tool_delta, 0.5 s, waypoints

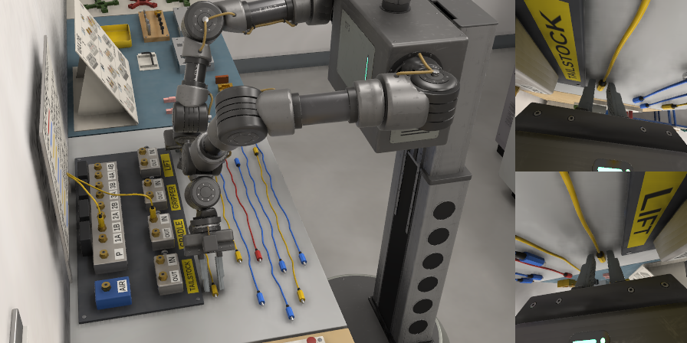R -200 1119 1637, -14 76 64, -98 0 -22, 21. L -84 1119 1090, 14 75 -64, 98 0 21, 21. Base. Camera 1135, 1 59 81, 100 -1 0

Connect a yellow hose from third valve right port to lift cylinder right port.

R496500493500500501479 L494500490500501500479 B500500500
